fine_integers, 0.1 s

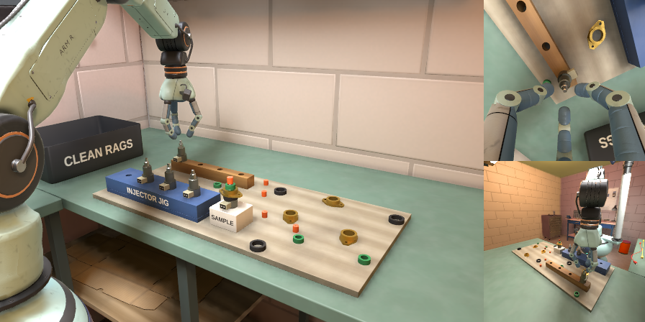R 457 380 123, -1 -1 -100, -73 68 0, 33, tips 0 -25 147, 21 12 147, -21 12 146. Base. Camera -40 -561 398, 57 76 -33, 79 -61 -2
45722,38019,12288,12528,-28724,58,3315,0,-2465,14715,2111,1224,14669,-2137,1233,14648,0,0,0

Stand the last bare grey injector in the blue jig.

45727,38024,10734,12537,-28734,57,3348,0,-2535,14718,2106,1209,14672,-2190,1253,14651,-4,3,0
